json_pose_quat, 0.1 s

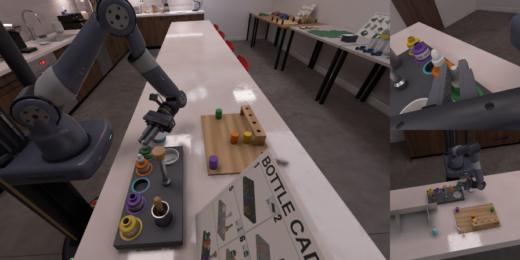R 357 -31 99, -51 -83 -23, -85 52 -1, 13. Base. Camera 527 -490 508, 2 77 -63, 100 -6 -4
{"arm": {"position": [0.357, -0.031, 0.099], "rotation": [0.540, 0.381, -0.686, 0.304], "gripper": 0.013}, "base": [0.000, 0.000, 0.000]}

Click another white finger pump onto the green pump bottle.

{"arm": {"position": [0.357, -0.031, 0.096], "rotation": [0.531, 0.385, -0.693, 0.299], "gripper": 0.000}}
